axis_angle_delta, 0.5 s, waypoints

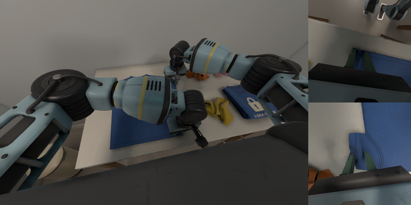R 630 -217 835, 8 0 -100, 0 100 0, 30. L 324 -149 834, -1 0 -100, -1 100 0, 23. Base. Head -11 54. Camera 191 -14 1282, 57 -12 -81, -20 -98 0

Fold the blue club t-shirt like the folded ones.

right position: 0.0 0.9 -0.4; rotation: 0.68 -0.70 0.23 0.3; gripper: 1.6
left position: 0.0 0.6 -0.3; rotation: -0.52 0.85 -0.12 0.8; gripper: 1.4
base: 0.0 0.0 0.0
